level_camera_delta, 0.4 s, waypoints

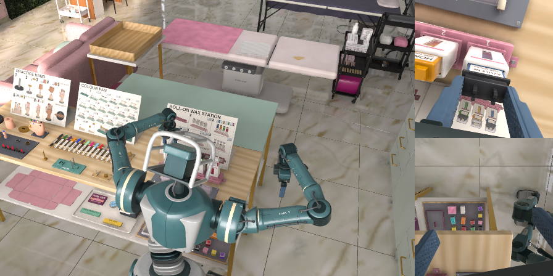R 379 1225 1174, 1 100 0, -9 0 -100, 110. L -157 1317 1535, 0 100 0, -95 0 32, 47. Base. Camera 1466, 2 63 77, 100 -4 0

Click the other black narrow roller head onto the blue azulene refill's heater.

R500500500 L500501500500500500515 B500500500
